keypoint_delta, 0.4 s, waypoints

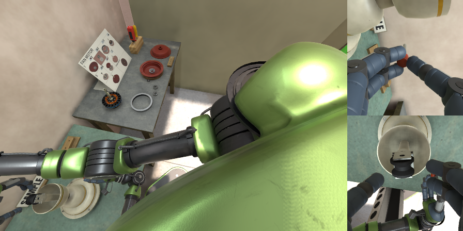R -522 537 -29, -1 100 0, -7 0 100, 50, tips 0 -34 145, 12 32 147, -12 33 146. L -418 707 53, -99 11 -5, -12 -94 31, 1, tips 0 10 144, 12 -8 147, -12 -9 146. Base. Camera 912, 0 87 49, 100 0 0

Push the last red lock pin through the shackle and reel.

R500505496501500497501500506t500500500i500500500m500500500 L549468470501478494497470499t500489495i500508497m500509496 B500500500
